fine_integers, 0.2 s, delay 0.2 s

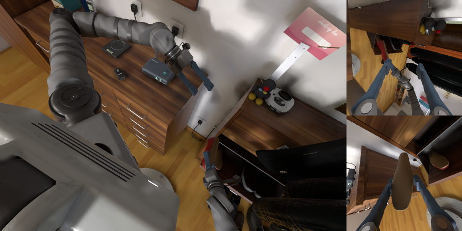R 419 -33 784, 50 63 -60, 16 -74 -65, 55. L 463 204 1069, 35 -75 -56, 25 -50 83, 76. Camera 107 -50 1621, 31 34 -89, 84 -54 9
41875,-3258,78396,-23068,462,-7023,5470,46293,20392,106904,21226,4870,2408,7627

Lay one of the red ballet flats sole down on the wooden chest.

42068,1747,86495,-20209,2591,-5178,4524,47841,20653,106115,18443,6277,3156,7627
